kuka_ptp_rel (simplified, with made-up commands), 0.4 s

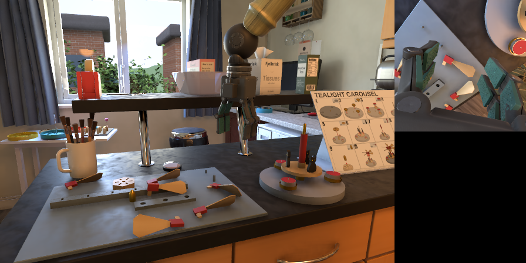R joints 148 23 6 110 141 40 108, 705 -340 171, 6 -4 -100, -100 -8 -5, 72. Torso joints 712. Base. Camera 293 206 311, 70 -68 -21, -69 -72 0

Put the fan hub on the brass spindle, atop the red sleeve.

PTP_REL {A1 -9.35, A2 -4.18, A3 8.74, A4 -7.80, A5 -4.07, A6 0.70, A7 -8.50}
